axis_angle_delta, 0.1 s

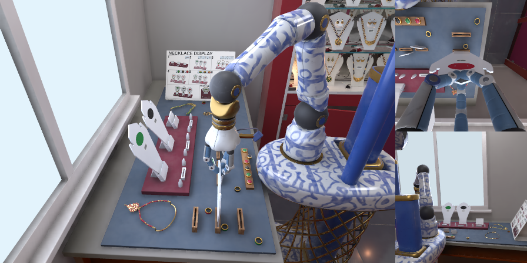R 381 266 1109, 0 0 -100, 49 87 0, 1, tips 0 -8 146, 6 2 146, -9 6 147. Base. Camera 412 826 1602, 5 -83 -55, -100 -6 -1

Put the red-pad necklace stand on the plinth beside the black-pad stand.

position: 0.0 0.0 0.6; gripper: 0.0; thumb: 0.0 1.0 -0.6; index: -1.3 -0.6 -0.9; middle: 1.7 -1.0 -1.1
